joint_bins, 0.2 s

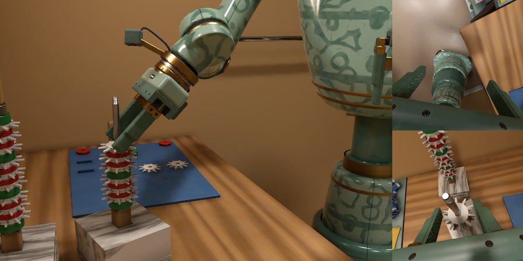R joints 8 27 -9 107 135 107 30, 452 -431 211, 42 -56 -72, -80 -60 0, 57. L joints 94 12 -109 106 111 -86 119, 349 4 282, 0 0 -100, -1 -100 0, 110. Torso joints 499. Base. Camera 977 -145 393, -92 -28 -28, -29 96 1

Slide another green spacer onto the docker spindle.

127 128 127 131 126 131 127 132 128 128 128 128 128 128 128 255 128 128 128 128
